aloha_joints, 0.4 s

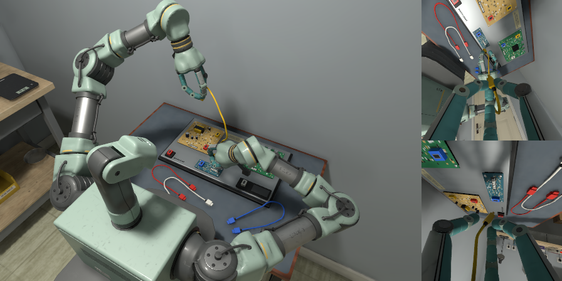R joints 83 40 -70 130 -123 74 105, 436 -7 988, 27 67 -69, -85 50 14, 18, tips 0 -34 147, 8 4 147, -8 4 147. L joints 127 25 -84 77 -90 119 24, 460 53 1227, 1 -37 -93, 100 1 0, 5, tips 0 12 148, 6 -8 146, -6 -8 146. Torso joints 279. Base. Camera -172 -312 1744, 63 33 -71, 47 -88 1
[2.210, 0.429, -1.464, 1.344, -1.577, 2.082, 0.423, 0.04, 0.000, 0.012, 0.148, 0.006, -0.008, 0.146, -0.006, -0.008, 0.146, 1.450, 0.703, -1.221, 2.276, -2.141, 1.288, 1.836, 0.13, 0.000, -0.034, 0.147, 0.008, 0.004, 0.147, -0.008, 0.004, 0.147, 0.279, 0.000, 0.000, 0.000]

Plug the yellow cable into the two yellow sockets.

[2.208, 0.430, -1.463, 1.347, -1.577, 2.080, 0.426, 0.21, 0.000, -0.027, 0.116, -0.008, 0.019, 0.128, 0.008, 0.020, 0.128, 1.445, 0.688, -1.252, 2.268, -2.168, 1.264, 1.858, 0.13, 0.000, -0.034, 0.147, 0.007, 0.004, 0.147, -0.008, 0.004, 0.147, 0.280, 0.000, 0.000, 0.000]
